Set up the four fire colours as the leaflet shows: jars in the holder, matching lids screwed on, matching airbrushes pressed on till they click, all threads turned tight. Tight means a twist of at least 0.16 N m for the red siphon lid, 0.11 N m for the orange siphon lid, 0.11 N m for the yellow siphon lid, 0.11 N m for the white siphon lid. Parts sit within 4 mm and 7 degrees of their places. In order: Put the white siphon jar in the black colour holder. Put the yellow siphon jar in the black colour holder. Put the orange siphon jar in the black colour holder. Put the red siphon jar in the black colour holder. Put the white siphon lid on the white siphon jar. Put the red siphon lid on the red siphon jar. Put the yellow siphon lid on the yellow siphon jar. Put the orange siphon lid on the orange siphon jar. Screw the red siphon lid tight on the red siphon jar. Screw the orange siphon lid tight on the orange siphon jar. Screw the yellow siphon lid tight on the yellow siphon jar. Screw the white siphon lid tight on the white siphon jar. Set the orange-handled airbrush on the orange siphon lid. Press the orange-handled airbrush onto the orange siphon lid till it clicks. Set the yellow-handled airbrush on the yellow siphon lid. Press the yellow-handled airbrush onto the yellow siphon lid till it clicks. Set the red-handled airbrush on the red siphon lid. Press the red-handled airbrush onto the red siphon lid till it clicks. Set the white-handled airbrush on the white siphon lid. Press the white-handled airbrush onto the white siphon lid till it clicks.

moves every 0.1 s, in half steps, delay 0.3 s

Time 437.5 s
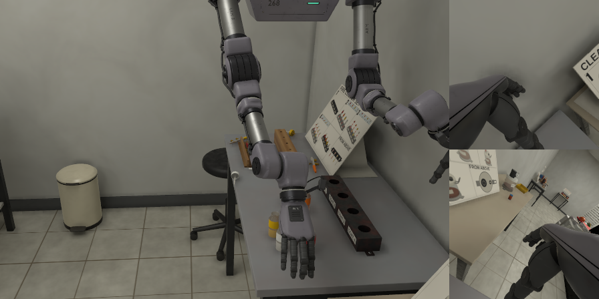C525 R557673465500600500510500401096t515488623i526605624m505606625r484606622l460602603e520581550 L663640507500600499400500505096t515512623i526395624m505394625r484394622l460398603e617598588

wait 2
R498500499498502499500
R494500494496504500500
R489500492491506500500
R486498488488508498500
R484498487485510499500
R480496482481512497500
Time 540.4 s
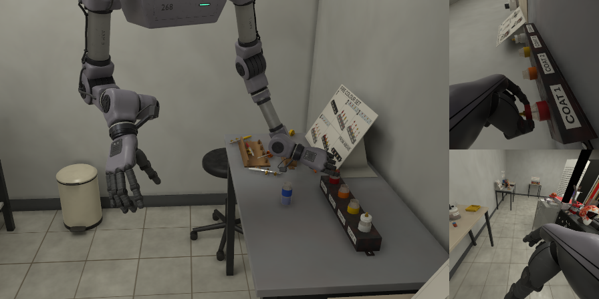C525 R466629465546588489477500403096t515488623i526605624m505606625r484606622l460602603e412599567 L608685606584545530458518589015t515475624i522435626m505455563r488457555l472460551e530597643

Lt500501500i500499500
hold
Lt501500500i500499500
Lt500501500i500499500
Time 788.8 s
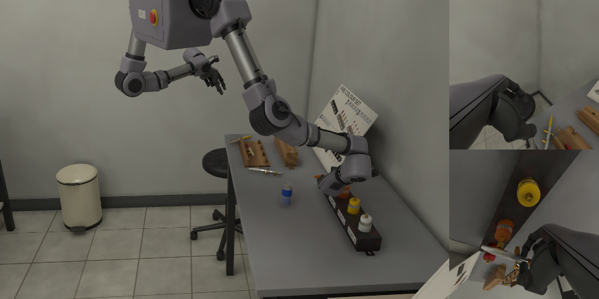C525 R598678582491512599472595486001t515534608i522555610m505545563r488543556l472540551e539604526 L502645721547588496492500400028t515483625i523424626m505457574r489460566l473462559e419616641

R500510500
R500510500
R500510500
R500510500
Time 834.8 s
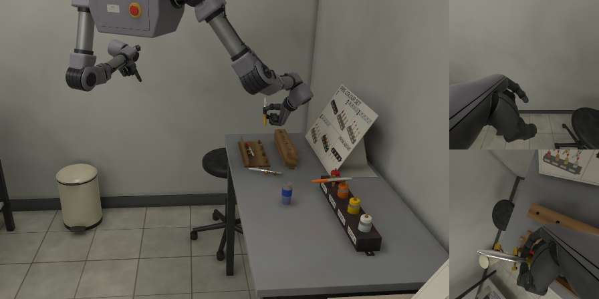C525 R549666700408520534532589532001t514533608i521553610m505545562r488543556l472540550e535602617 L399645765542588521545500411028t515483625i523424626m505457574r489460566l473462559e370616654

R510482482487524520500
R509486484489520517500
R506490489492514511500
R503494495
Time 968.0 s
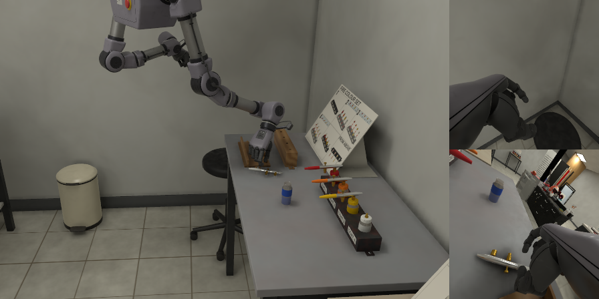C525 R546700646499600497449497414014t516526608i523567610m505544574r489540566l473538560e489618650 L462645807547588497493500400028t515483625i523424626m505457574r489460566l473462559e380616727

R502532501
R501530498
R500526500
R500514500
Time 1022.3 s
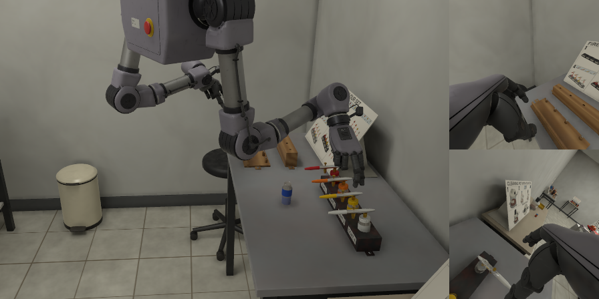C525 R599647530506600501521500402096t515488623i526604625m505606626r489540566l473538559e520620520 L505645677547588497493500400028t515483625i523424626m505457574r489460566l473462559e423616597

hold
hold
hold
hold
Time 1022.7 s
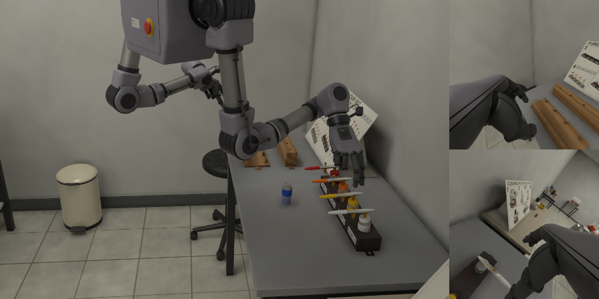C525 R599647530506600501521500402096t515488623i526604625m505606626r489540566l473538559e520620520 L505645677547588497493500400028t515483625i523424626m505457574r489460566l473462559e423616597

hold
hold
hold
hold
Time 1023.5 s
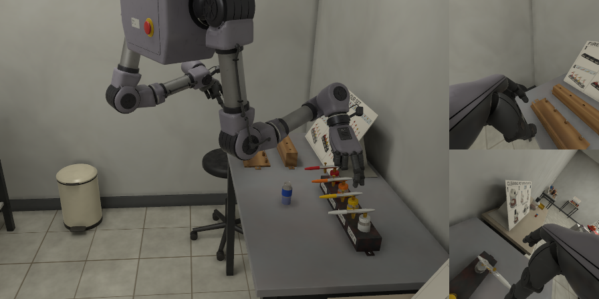C525 R599647530506600501521500402096t515488623i526604625m505606626r489540566l473538559e520620520 L505645677547588497493500400028t515483625i523424626m505457574r489460566l473462559e423616597

hold
hold
hold
hold
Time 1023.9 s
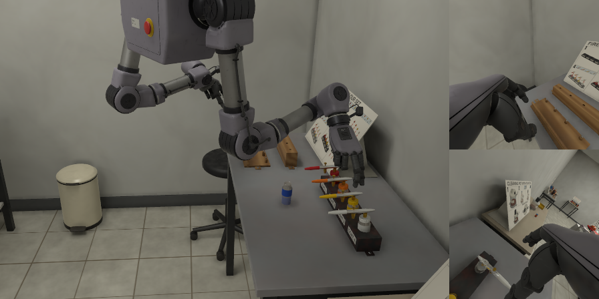C525 R599647530506600501521500402096t515488623i526604625m505606626r489540566l473538559e520620520 L505645677547588497493500400028t515483625i523424626m505457574r489460566l473462559e423616597

hold
hold
hold
hold
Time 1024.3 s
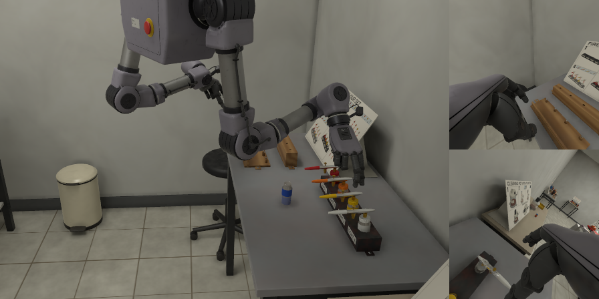C525 R599647530506600501521500402096t515488623i526604625m505606626r489540566l473538559e520620520 L505645677547588497493500400028t515483625i523424626m505457574r489460566l473462559e423616597

hold
hold
hold
hold
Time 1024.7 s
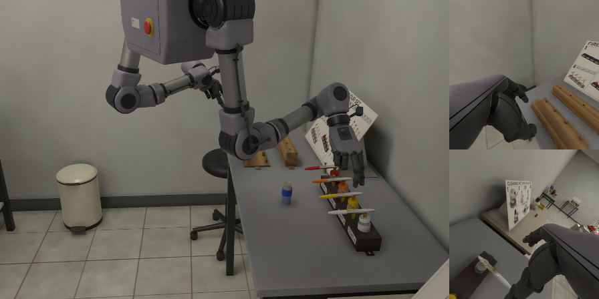C525 R599647530506600501521500402096t515488623i526604625m505606626r489540566l473538559e520620520 L505645677547588497493500400028t515483625i523424626m505457574r489460566l473462559e423616597

hold
hold
hold
hold
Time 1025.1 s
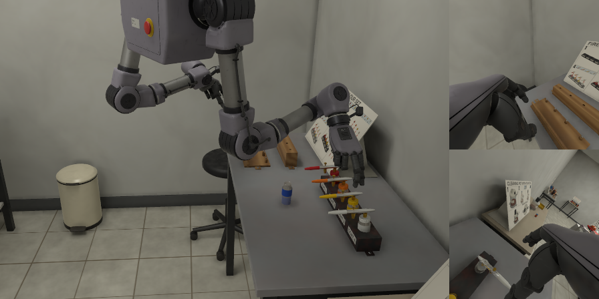C525 R599647530506600501521500402096t515488623i526604625m505606626r489540566l473538559e520620520 L505645677547588497493500400028t515483625i523424626m505457574r489460566l473462559e423616597

hold
hold
hold
hold
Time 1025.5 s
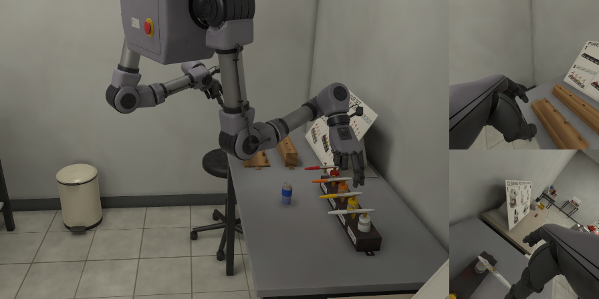C525 R599647530506600501521500402096t515488623i526604625m505606626r489540566l473538559e520620520 L505645677547588497493500400028t515483625i523424626m505457574r489460566l473462559e423616597

hold
hold
hold
hold
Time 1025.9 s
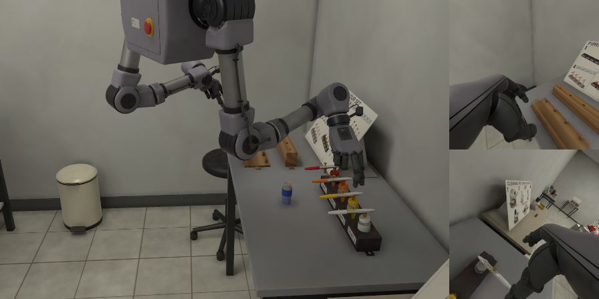C525 R599647530506600501521500402096t515488623i526604625m505606626r489540566l473538559e520620520 L505645677547588497493500400028t515483625i523424626m505457574r489460566l473462559e423616597

hold
hold
hold
hold
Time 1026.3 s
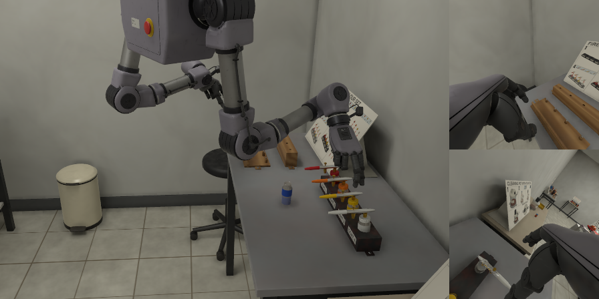C525 R599647530506600501521500402096t515488623i526604625m505606626r489540566l473538559e520620520 L505645677547588497493500400028t515483625i523424626m505457574r489460566l473462559e423616597

hold
hold
hold
hold
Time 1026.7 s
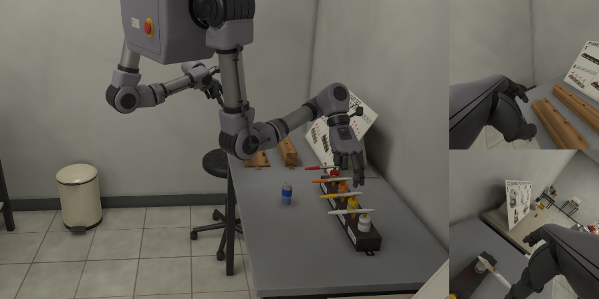C525 R599647530506600501521500402096t515488623i526604625m505606626r489540566l473538559e520620520 L505645677547588497493500400028t515483625i523424626m505457574r489460566l473462559e423616597

hold
hold
hold
hold
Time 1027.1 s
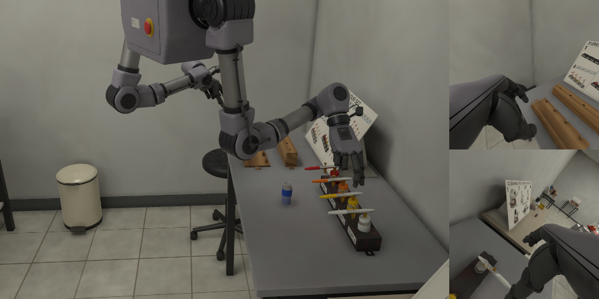C525 R599647530506600501521500402096t515488623i526604625m505606626r489540566l473538559e520620520 L505645677547588497493500400028t515483625i523424626m505457574r489460566l473462559e423616597

hold
hold
hold
hold
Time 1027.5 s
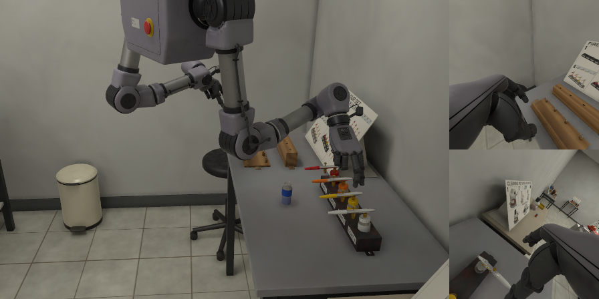C525 R599647530506600501521500402096t515488623i526604625m505606626r489540566l473538559e520620520 L505645677547588497493500400028t515483625i523424626m505457574r489460566l473462559e423616597

hold
hold
hold
hold
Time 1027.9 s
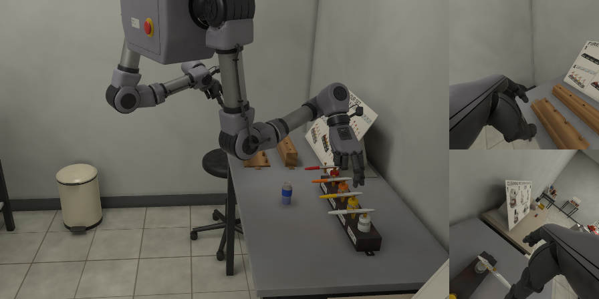C525 R599647530506600501521500402096t515488623i526604625m505606626r489540566l473538559e520620520 L505645677547588497493500400028t515483625i523424626m505457574r489460566l473462559e423616597

hold
hold
hold
hold
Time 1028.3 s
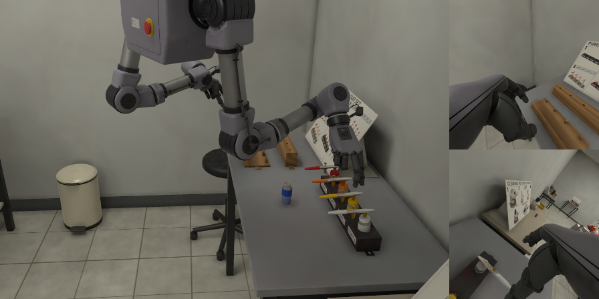C525 R599647530506600501521500402096t515488623i526604625m505606626r489540566l473538559e520620520 L505645677547588497493500400028t515483625i523424626m505457574r489460566l473462559e423616597

hold
hold
hold
hold
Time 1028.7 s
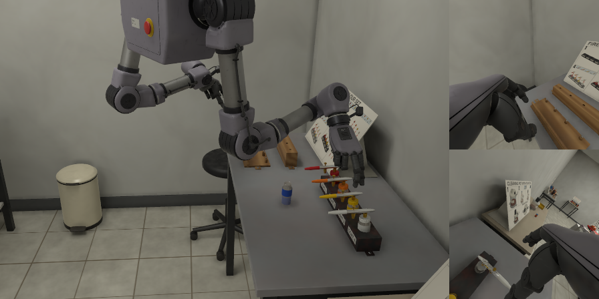C525 R599647530506600501521500402096t515488623i526604625m505606626r489540566l473538559e520620520 L505645677547588497493500400028t515483625i523424626m505457574r489460566l473462559e423616597

hold
hold
hold
hold
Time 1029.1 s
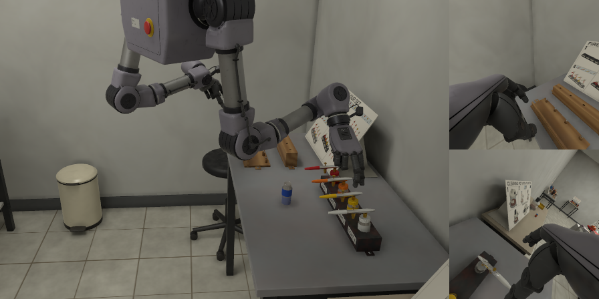C525 R599647530506600501521500402096t515488623i526604625m505606626r489540566l473538559e520620520 L505645677547588497493500400028t515483625i523424626m505457574r489460566l473462559e423616597

hold
hold
hold
hold
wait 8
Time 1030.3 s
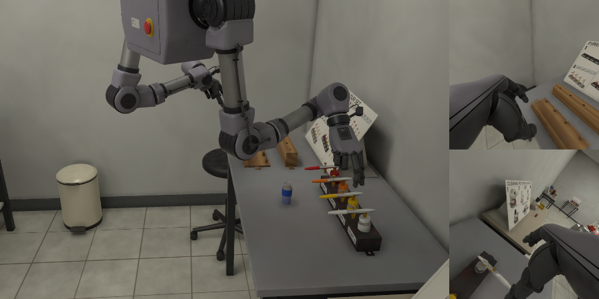C525 R599647530506600501521500402096t515488623i526604625m505606626r489540566l473538559e520620520 L505645677547588497493500400028t515483625i523424626m505457574r489460566l473462559e423616597

hold
hold
hold
hold
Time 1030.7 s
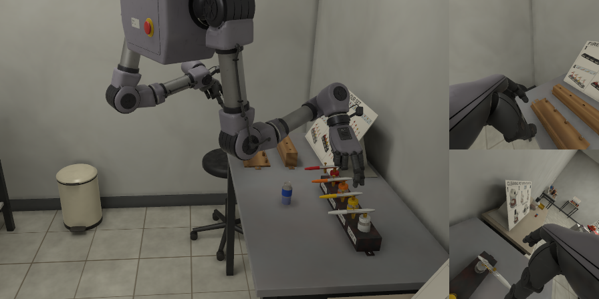C525 R599647530506600501521500402096t515488623i526604625m505606626r489540566l473538559e520620520 L505645677547588497493500400028t515483625i523424626m505457574r489460566l473462559e423616597

hold
hold
hold
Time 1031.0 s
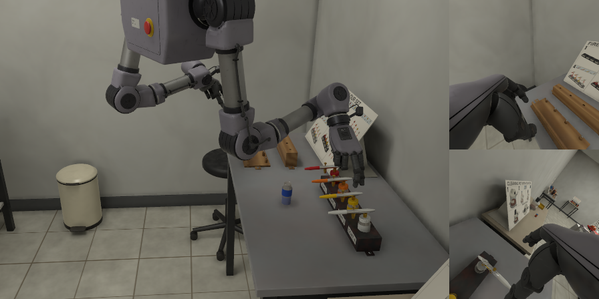C525 R599647530506600501521500402096t515488623i526604625m505606626r489540566l473538559e520620520 L505645677547588497493500400028t515483625i523424626m505457574r489460566l473462559e423616597

hold
hold
hold
hold
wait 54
done
